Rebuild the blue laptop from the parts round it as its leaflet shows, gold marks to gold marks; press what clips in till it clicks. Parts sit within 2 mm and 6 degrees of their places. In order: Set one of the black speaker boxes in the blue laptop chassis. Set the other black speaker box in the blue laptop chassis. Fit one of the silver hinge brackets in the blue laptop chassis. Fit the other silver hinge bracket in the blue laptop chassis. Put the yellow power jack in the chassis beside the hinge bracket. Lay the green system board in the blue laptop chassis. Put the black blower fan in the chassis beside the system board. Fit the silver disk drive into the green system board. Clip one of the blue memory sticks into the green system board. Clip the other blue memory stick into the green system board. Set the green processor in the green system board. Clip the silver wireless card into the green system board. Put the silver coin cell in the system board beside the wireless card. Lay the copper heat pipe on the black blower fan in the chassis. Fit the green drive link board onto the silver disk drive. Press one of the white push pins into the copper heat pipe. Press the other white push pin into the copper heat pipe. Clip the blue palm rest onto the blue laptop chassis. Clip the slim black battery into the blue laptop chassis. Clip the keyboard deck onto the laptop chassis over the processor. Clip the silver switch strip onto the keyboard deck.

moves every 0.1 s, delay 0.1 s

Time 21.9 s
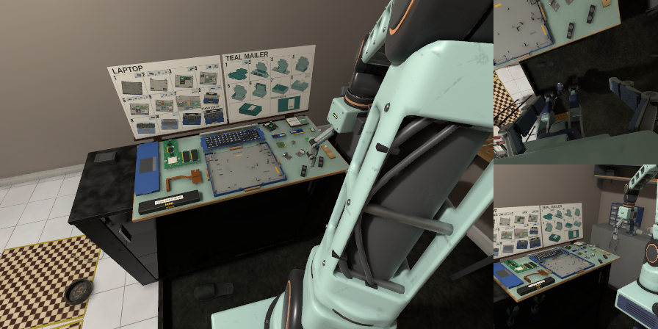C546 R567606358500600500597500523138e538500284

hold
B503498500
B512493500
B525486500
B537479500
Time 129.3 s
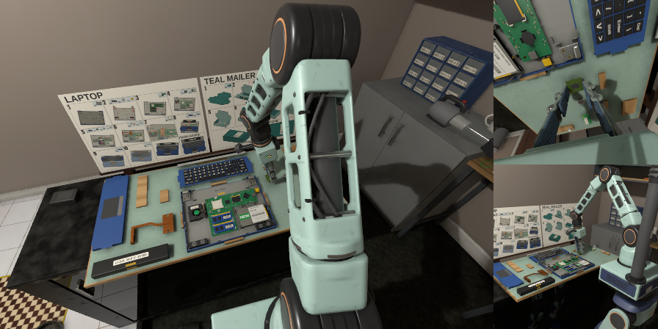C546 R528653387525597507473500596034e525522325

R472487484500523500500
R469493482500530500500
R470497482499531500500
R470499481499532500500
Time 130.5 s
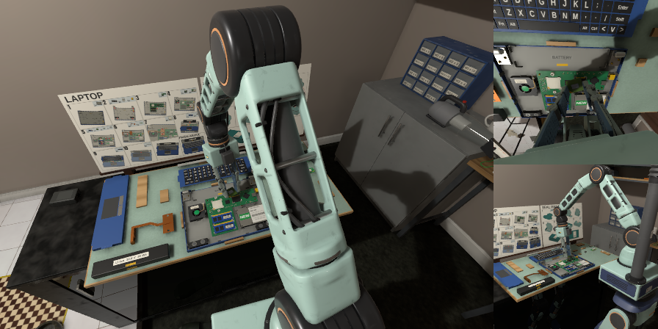C546 R490648365514597478586499551034e507522320

R474505484499519500500
R480508488500511500500
R489509494
R496508498
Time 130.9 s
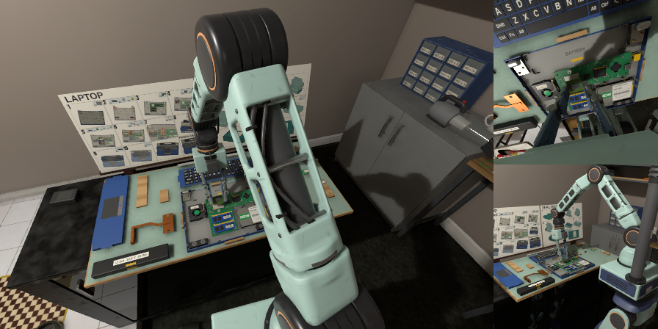C546 R480651359508597475596499529034e503522319

R499506499
R500503500
hold
hold
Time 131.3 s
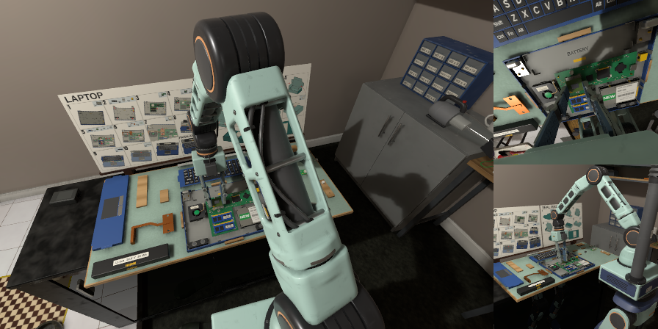C546 R479653358508597475596500529034e502523320

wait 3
R500502500498500496500
R500504500496501493500
R499505500496501492500
R499504500497500494500
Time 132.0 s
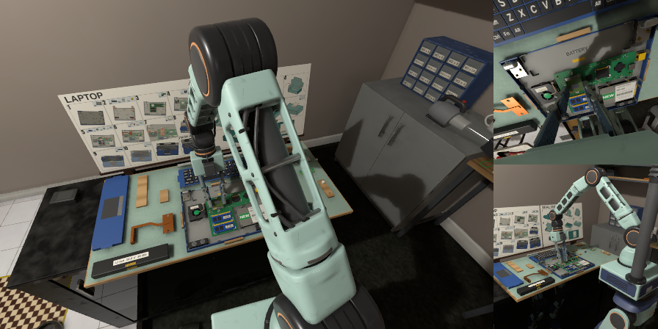C546 R479653358512595473596496528034e499526321

R499503500
hold
R500501500500500500500
hold
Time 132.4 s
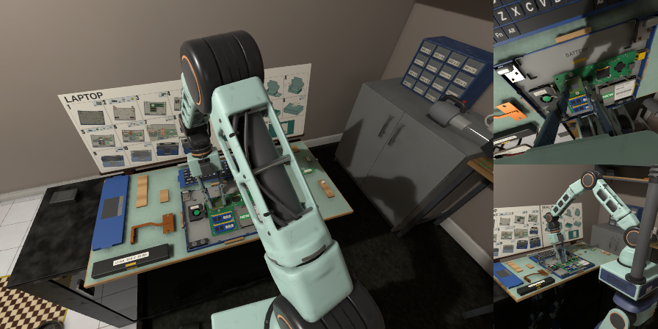C546 R479655358518594470595491528034e496529323

R499500501
R498500501
R499501500501500503500
R501501500503500505500
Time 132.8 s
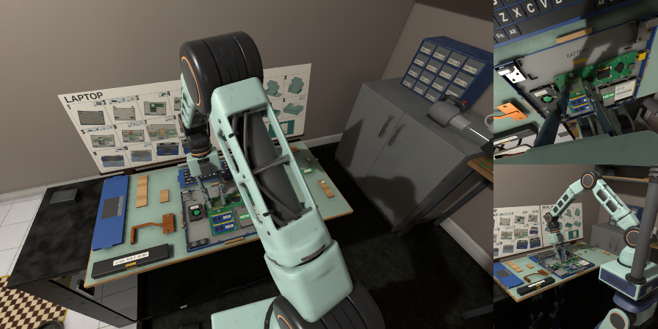C546 R478655359517594470596491528034e496530323

R502501499504500507500
R502502499504500507500
hold
R501501500
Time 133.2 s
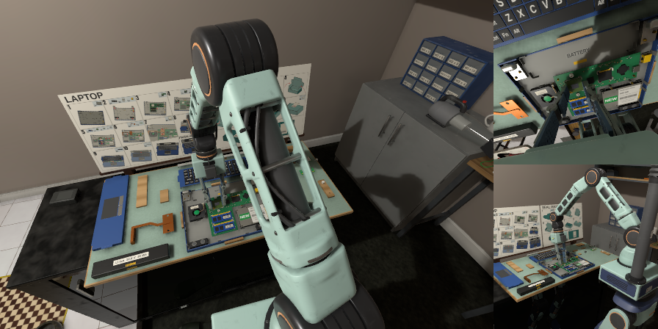C546 R479656358508597475596499528034e501526321

R500501500500500500500
hold
hold
R500501500500500500510
R500501500500500500507
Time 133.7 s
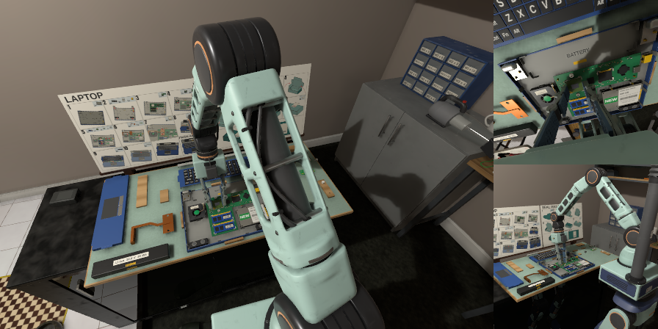C546 R479656358508597475596499528034e501525321

hold
R501500500
hold
hold
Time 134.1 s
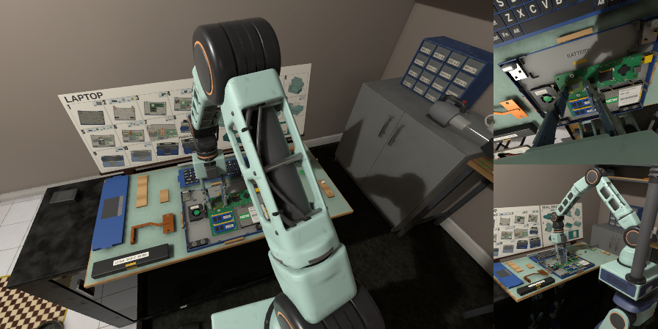C546 R479656358508597475596500528040e501525321

hold
R500495500
R502491501500500500494
R509486506
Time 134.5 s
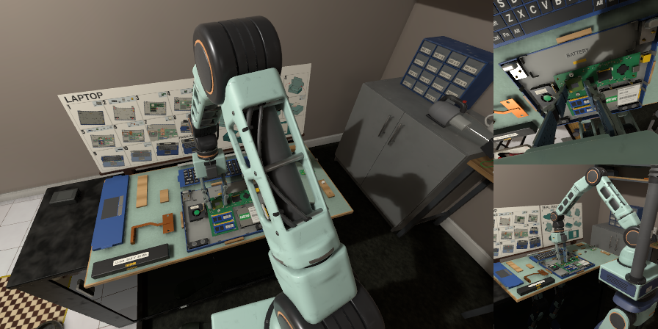C546 R479655358508597475596500528041e502525321

R519483511501500500500
R531486520503500501500
R541492526505500502500
R545497529507500502500
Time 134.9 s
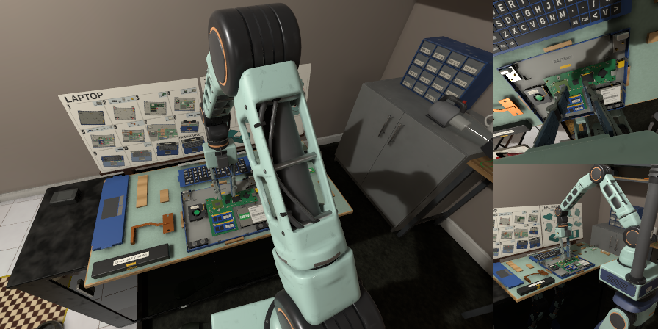C546 R490649365507597478596500528035e507521320

R547499530509500502500
R546500529510500503500
R545500529510500503500
R545500529510500502500
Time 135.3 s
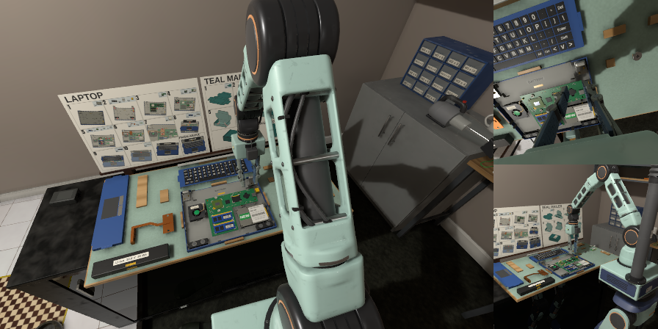C546 R510648378502600491596500528035e517519320

R546500530510500502500
R546500530510500502500
R547500530510500502500
R545500529510500503500
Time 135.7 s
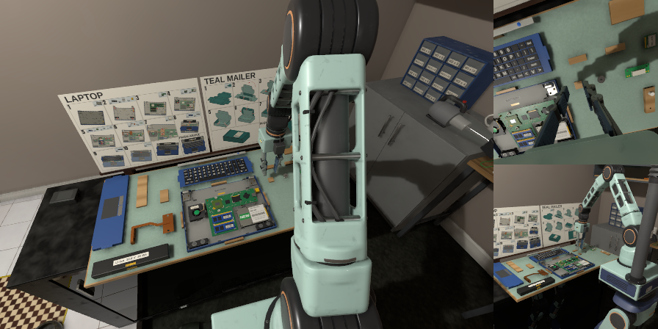C546 R529648391499600506596500528035e528519322

R546500529510500503500
R546499529510500502500
R545500529510500502500
R544500529509500502500
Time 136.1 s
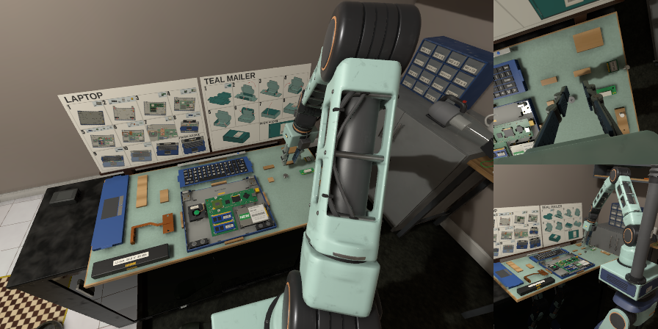C546 R549648403494598520596500528035e542521324

R543500527508500502500
R536501523
R528504517503500501500
R516507510
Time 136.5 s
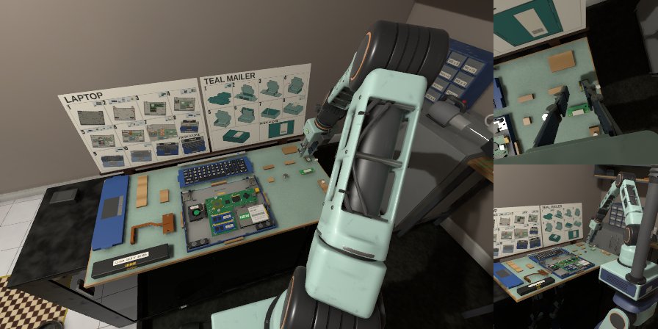C546 R566649414492596528596500529035e555527327

R508508505
R502505502
R501504500
hold
